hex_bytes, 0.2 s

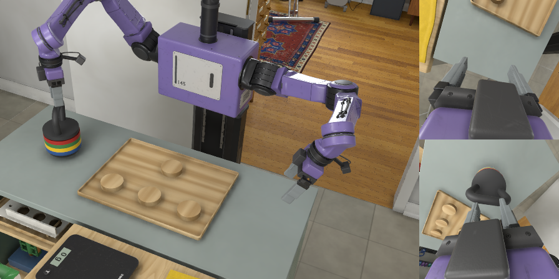R -441 829 1293, 0 100 0, -43 0 90, 46. L 268 859 958, -43 90 8, 19 0 98, 94. Base. Camera 1040, 4 60 80, 100 -6 0

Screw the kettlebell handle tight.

8028008058048012AA836800800800800800800000800800800
